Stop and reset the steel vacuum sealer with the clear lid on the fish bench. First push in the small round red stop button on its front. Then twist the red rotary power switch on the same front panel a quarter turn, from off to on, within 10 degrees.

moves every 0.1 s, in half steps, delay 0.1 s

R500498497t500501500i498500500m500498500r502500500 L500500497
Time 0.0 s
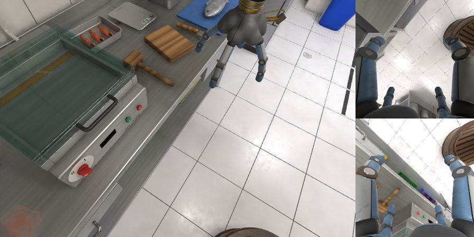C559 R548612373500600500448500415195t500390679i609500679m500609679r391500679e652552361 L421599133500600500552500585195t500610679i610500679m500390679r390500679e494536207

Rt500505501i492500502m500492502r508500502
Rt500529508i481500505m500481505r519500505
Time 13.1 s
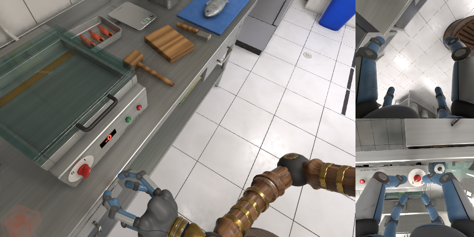C559 R473649278416520550452428450062t500459679i542500679m500541679r459500679e615660300 L421599132500600500552500585195t500610679i610500679m500390679r390500679e494537207

Rm500501500
hold
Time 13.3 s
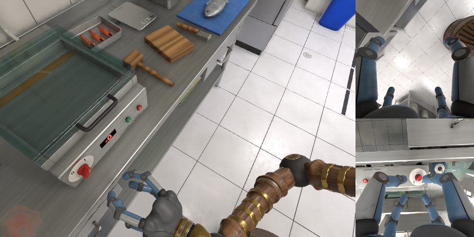C559 R473649278416520551452428450063t500458679i542500679m500541679r458500679e615660300 L421599132500600500552500585195t500610679i610500679m500390679r390500679e494537207

hold
hold
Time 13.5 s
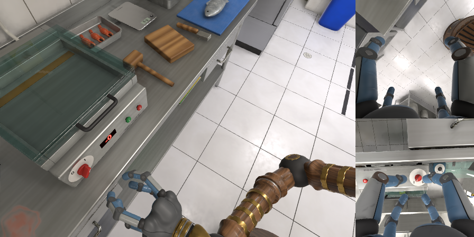C559 R473649278416520551452428450064t500458679i542500679m500542679r458500679e615660300 L421599132500600500552500585195t500610679i610500679m500390679r390500679e494537207

R504498502
R505498503
hold
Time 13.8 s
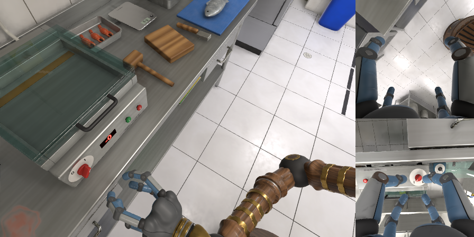C559 R473649278416520551452428450064t500458679i542500679m500542679r458500679e615660300 L421599132500600500552500585195t500610679i610500679m500390679r390500679e494537207

hold
hold
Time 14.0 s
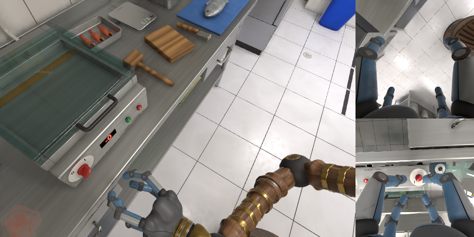C559 R473649278416520551452428450064t500458679i542500679m500542679r458500679e615660300 L421599132500600500552500585195t500610679i610500679m500390679r390500679e494537207

hold
hold
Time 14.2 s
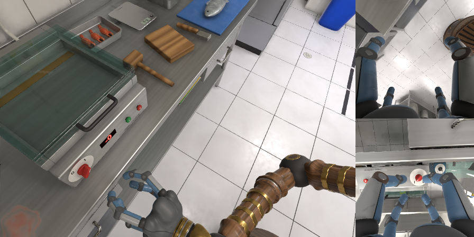C559 R473649278416520551452428450064t500458679i542500679m500542679r458500679e615660300 L421599132500600500552500585195t500610679i610500679m500390679r390500679e494537207

hold
hold
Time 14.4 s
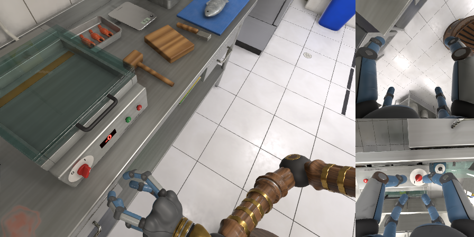C559 R473649278416520551452428450064t500458679i542500679m500542679r458500679e615660300 L421599132500600500552500585195t500610679i610500679m500390679r390500679e494537207

hold
hold
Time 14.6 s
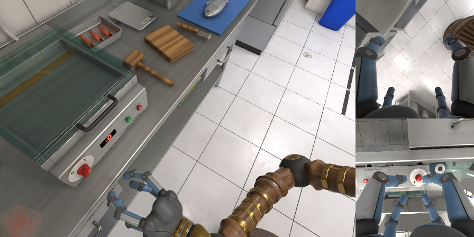C559 R473649278416520551452428450064t500458679i542500679m500542679r458500679e615660300 L421599132500600500552500585195t500610679i610500679m500390679r390500679e494537207

done
